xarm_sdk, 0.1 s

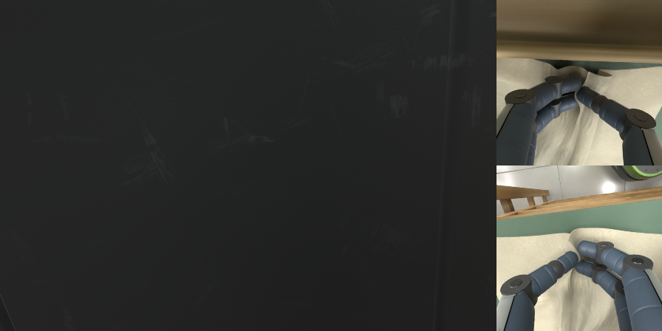R 541 31 15, 0 0 -100, -74 67 0, 0, tips 0 -10 143, 12 7 145, -12 2 145. L 716 189 14, 0 1 -100, 75 -66 0, 0, tips 0 6 141, 12 -6 144, -12 -8 144. Base. Camera -263 -30 635, 93 11 -35, 7 -99 -12
right.set_servo_cartesian([541.4, 30.8, 15.3, 179.8, 0.1, -131.9])
right.set_gripper_position(0)
right.move_thumb(0.0, -9.8, 143.1)
right.move_index(11.5, 7.1, 144.8)
right.move_middle(-11.5, 1.8, 145.0)
left.set_servo_cartesian([716.0, 189.4, 14.0, -179.8, -0.3, 48.6])
left.set_gripper_position(0)
left.move_thumb(0.0, 5.8, 141.2)
left.move_index(11.5, -6.4, 143.8)
left.move_middle(-11.5, -7.8, 143.7)
base.move(0.0, 0.0, 0.0)

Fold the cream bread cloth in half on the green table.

right.set_servo_cartesian([541.8, 30.4, 18.1, 179.7, 0.0, -131.9])
right.set_gripper_position(4)
right.move_thumb(0.0, -7.2, 142.0)
right.move_index(11.5, 6.8, 144.2)
right.move_middle(-11.5, -1.0, 143.9)
left.set_servo_cartesian([715.7, 189.5, 13.0, -179.8, -0.2, 48.3])
left.move_thumb(0.0, 0.0, 138.9)
left.move_index(11.5, 1.7, 141.6)
left.move_middle(-11.5, -2.2, 142.3)
